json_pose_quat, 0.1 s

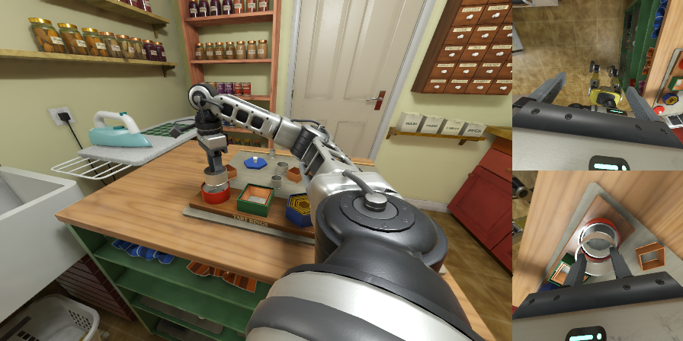R 422 -402 127, -4 1 -100, 89 -45 -4, 43. L 367 170 456, 0 0 -100, 0 -100 0, 110. Base. Head -59 30. Camera 87 -77 386, 44 -75 -49, -86 -51 0
{"right": {"position": [0.422, -0.402, 0.127], "rotation": [0.014, -0.852, -0.524, 0.013], "gripper": 0.043}, "left": {"position": [0.367, 0.170, 0.456], "rotation": [0.001, 1.000, 0.001, 0.001], "gripper": 0.110}, "base": [0.000, 0.000, 0.000], "head": [-1.034, 0.517]}

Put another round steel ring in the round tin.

{"right": {"position": [0.429, -0.398, 0.117], "rotation": [0.015, -0.849, -0.528, 0.011], "gripper": 0.045}, "left": {"position": [0.366, 0.169, 0.456]}, "head": [-1.033, 0.517]}
